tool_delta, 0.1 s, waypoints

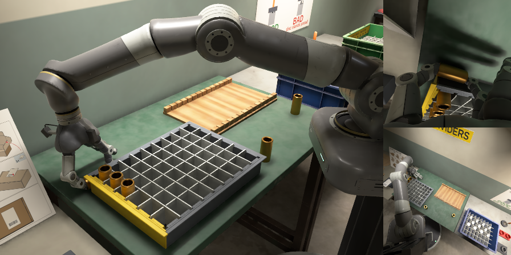R -268 627 787, 15 99 -7, 40 0 92, 125, tips 0 -24 172, 30 124 158, 0 124 158, -30 48 179. Base. Camera 1501, 1 51 86, 100 -2 0

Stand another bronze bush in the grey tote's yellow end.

R500500500500500500485t500513495i500500500m500500500r500483498 B501500500
